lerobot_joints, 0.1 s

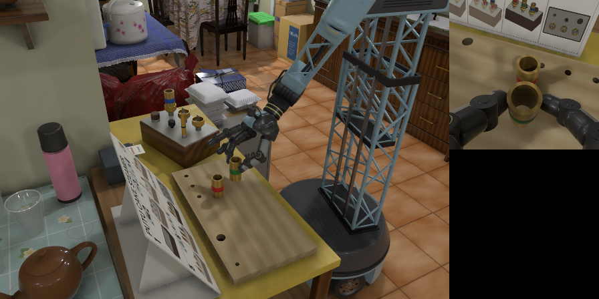R joints -65 85 -24 121 10 -66 127, 562 318 919, 69 35 -63, 45 -89 0, 31, tips 0 -28 176, 30 107 170, 0 26 178, -30 107 170. Torso joints 846. Camera 828 1239 1595, -20 -81 -55, -97 24 -1
{"j1.pos": -64.8, "j2.pos": 84.9, "j3.pos": -24.0, "j4.pos": 121.3, "j5.pos": 9.9, "j6.pos": -65.6, "j7.pos": 127.4, "grip.pos": 21, "thumb_x.pos": 0.0, "thumb_y.pos": -28.4, "thumb_z.pos": 175.6, "index_x.pos": 30.3, "index_y.pos": 107.2, "index_z.pos": 170.0, "middle_x.pos": 0.0, "middle_y.pos": 26.2, "middle_z.pos": 177.6, "ring_x.pos": -30.3, "ring_y.pos": 107.1, "ring_z.pos": 169.8, "t1.pos": 846.3}

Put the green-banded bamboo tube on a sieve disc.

{"j1.pos": -63.7, "j2.pos": 81.4, "j3.pos": -25.6, "j4.pos": 125.4, "j5.pos": 8.5, "j6.pos": -65.7, "j7.pos": 128.7, "grip.pos": 11, "thumb_x.pos": 0.0, "thumb_y.pos": -20.5, "thumb_z.pos": 173.3, "index_x.pos": 30.3, "index_y.pos": 99.2, "index_z.pos": 175.0, "middle_x.pos": 0.0, "middle_y.pos": 14.1, "middle_z.pos": 174.1, "ring_x.pos": -30.3, "ring_y.pos": 99.2, "ring_z.pos": 174.8, "t1.pos": 848.3}
